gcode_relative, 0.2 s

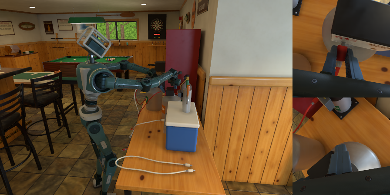R 727 -166 1095, 45 39 -81, 48 -87 -15, 0. L 633 -113 1062, 46 -32 -83, -56 -83 0, 17. Base. Camera -208 -1473 1605, 41 84 -36, 90 -44 -1

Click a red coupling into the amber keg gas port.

T1 G91 G1 X0.0 Y0.0 Z0.0 A0.0 B0.0 C0.0 S0.2
T2 G91 G1 X0.0 Y0.0 Z0.0 A0.0 B0.0 C0.0 S0.0
